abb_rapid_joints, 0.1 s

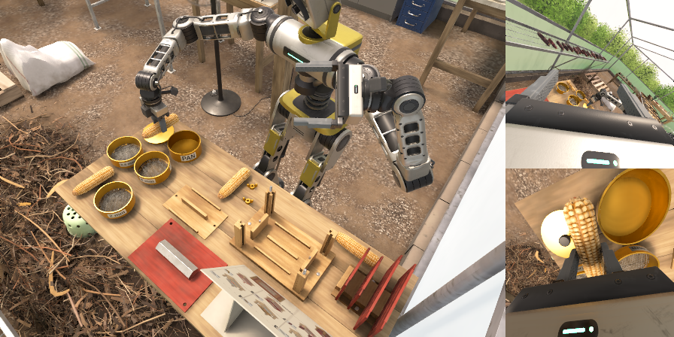R joints 72 54 -81 86 -100 84 -151, 487 -319 99, 0 0 -100, -4 100 0, 41. L joints 50 62 11 116 -75 69 25, 403 261 569, 68 -73 -7, -64 -64 42, 110. Torso joints 441. Base. Camera 840 597 1012, -42 -45 -79, -75 66 1
T_ROB_R: MoveAbsJ [72.4,54.0,-80.7,85.5,-99.5,84.3,-151.3], vmax, fine, tool0;
T_ROB_R: g_MoveTo 41.0;
T_ROB_L: MoveAbsJ [49.9,61.6,11.2,116.5,-75.1,69.1,25.2], vmax, fine, tool0;
T_ROB_L: g_MoveTo 110.0;
Set_torso [441.1];
Set_base [0.0,0.0,0.0];

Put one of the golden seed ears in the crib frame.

T_ROB_R: MoveAbsJ [72.5,53.7,-80.7,85.3,-99.5,84.4,-151.5], vmax, fine, tool0;
T_ROB_R: g_MoveTo 35.1;
T_ROB_L: MoveAbsJ [49.8,61.6,11.2,116.3,-75.2,69.1,25.0], vmax, fine, tool0;
Set_base [8.4,1.0,2.7];
